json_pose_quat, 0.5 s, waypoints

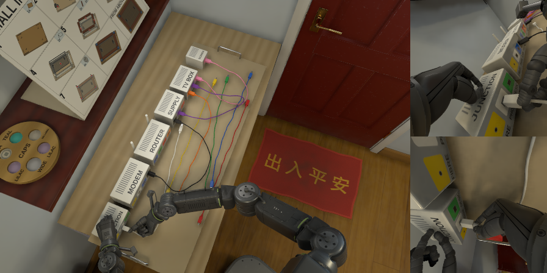R 618 134 53, 40 91 -7, -17 0 -98, 0, tips 10 35 103, 13 46 106, 5 37 53, -8 35 48, -18 34 43. L 690 156 83, 42 -25 -88, -75 46 -48, 0, tips 13 -38 99, 13 -51 105, 6 -37 62, -8 -34 55, -18 -33 50. Base. Camera 295 129 1397, 25 -33 -91, -76 -65 3
{"right": {"position": [0.618, 0.134, 0.053], "rotation": [0.676, -0.702, 0.207, -0.086], "gripper": 0.000, "thumb": [0.010, 0.035, 0.103], "index": [0.013, 0.046, 0.106], "middle": [0.005, 0.037, 0.053], "ring": [-0.008, 0.035, 0.048], "little": [-0.018, 0.034, 0.043]}, "left": {"position": [0.690, 0.156, 0.083], "rotation": [0.124, -0.475, 0.844, -0.216], "gripper": 0.000, "thumb": [0.013, -0.038, 0.099], "index": [0.013, -0.051, 0.105], "middle": [0.006, -0.037, 0.062], "ring": [-0.008, -0.034, 0.055], "little": [-0.018, -0.033, 0.050]}, "base": [0.000, 0.000, 0.000]}

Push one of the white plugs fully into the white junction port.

{"right": {"position": [0.623, 0.135, 0.052], "rotation": [0.678, -0.699, 0.208, -0.091], "thumb": [0.014, 0.050, 0.097], "index": [0.018, 0.024, 0.097], "ring": [-0.008, 0.036, 0.047], "little": [-0.018, 0.035, 0.043]}, "left": {"position": [0.692, 0.156, 0.069], "rotation": [0.120, -0.474, 0.846, -0.211], "gripper": 0.035, "thumb": [0.018, 0.003, 0.105], "ring": [-0.008, -0.033, 0.055], "little": [-0.018, -0.033, 0.051]}}
